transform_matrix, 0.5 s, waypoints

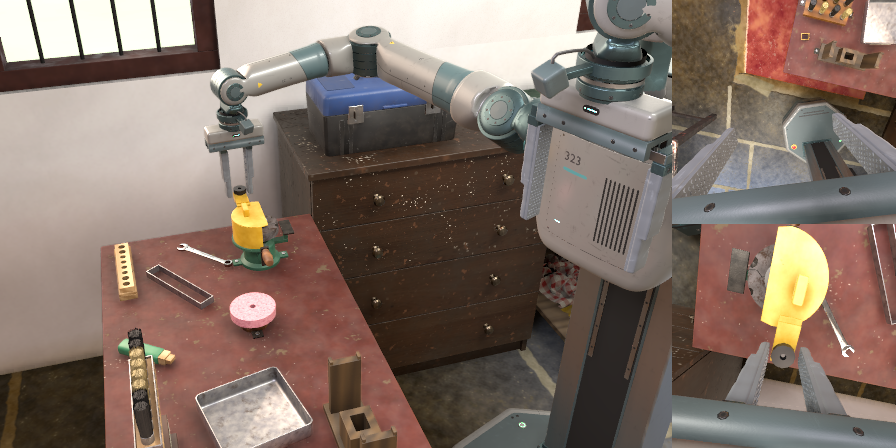R 403 -763 150, 0 0 -100, 96 -29 0, 39. L 501 201 546, 0 0 -100, 0 -100 0, 128. Base. Camera 1123 571 972, -51 -68 -52, -79 61 -1
right matrix: 0.286 0.958 0.000 0.403 0.958 -0.286 0.001 -0.763 0.001 -0.001 -1.000 0.150; gripper: 0.039
left matrix: 1.000 0.000 -0.002 0.501 0.000 -1.000 0.001 0.201 -0.002 -0.001 -1.000 0.546; gripper: 0.128
base: 0.000 0.000 0.000

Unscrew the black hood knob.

right matrix: 0.993 0.120 0.001 0.402 0.120 -0.993 0.002 -0.762 0.001 -0.002 -1.000 0.150
left matrix: 1.000 0.000 -0.001 0.501 0.000 -1.000 0.000 0.201 -0.001 0.000 -1.000 0.546
